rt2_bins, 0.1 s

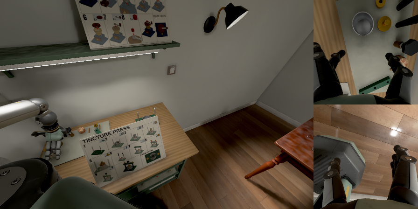R 66 -350 461, 9 -12 -99, -43 -90 7, 126, tips 0 -75 145, 23 74 147, 0 74 147, -23 74 147. L 242 725 955, -12 19 -97, 83 55 0, 102, tips 0 61 145, 23 -102 130, 0 -59 147, -23 -102 129. Base. Head 20 41. Camera 130 32 1582, 71 26 -65, 35 -94 0

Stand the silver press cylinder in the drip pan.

0 128 128 128 128 128 128 0 128 128 128 128 128 128 128 128 128 128 128 128 119 135 128 130 129 129 49 128 128 128 128 128 128 128 128 128 128 128 128 128 128 128 128 128
